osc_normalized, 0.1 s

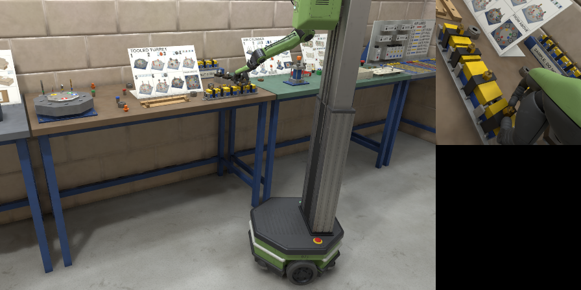R 315 -450 918, 0 -8 -100, 85 -52 4, 11, tips 18 28 107, 18 63 108, 7 45 64, -10 43 56. Base. Camera 529 1671 1472, -4 -91 -41, -100 3 3

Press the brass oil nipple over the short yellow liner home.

[-0.001, -0.002, 0.005, 0.000, 0.000, 0.000, 0.77, 0.000, 0.000, 0.000, 0.000, 0.000, 0.000, 0.000, -0.003, 0.008, 0.000, 0.002, 0.019, 0.000, 0.000, 0.000]
